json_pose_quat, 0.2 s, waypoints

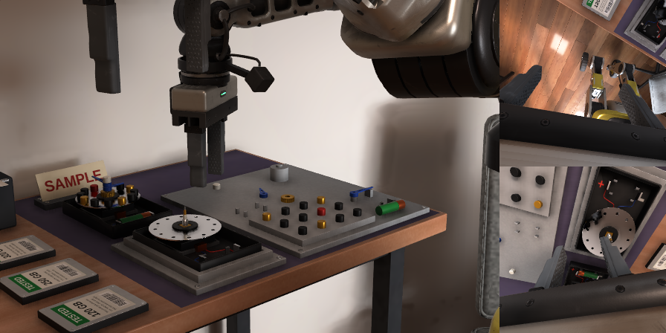R 455 -1 950, 0 0 -100, -25 97 0, 49. L 298 272 1142, 0 0 -100, 0 -100 0, 110. Base. Camera -190 824 1266, 55 -79 -28, -82 -57 -1
{"right": {"position": [0.455, -0.001, 0.950], "rotation": [0.001, -0.128, 0.992, 0.000], "gripper": 0.049}, "left": {"position": [0.298, 0.272, 1.142], "rotation": [0.001, 1.000, -0.001, 0.000], "gripper": 0.110}, "base": [0.000, 0.000, 0.000]}

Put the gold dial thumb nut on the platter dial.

{"right": {"position": [0.452, -0.053, 0.957], "rotation": [-0.003, -0.150, 0.989, 0.001], "gripper": 0.030}, "left": {"position": [0.298, 0.271, 1.142]}}
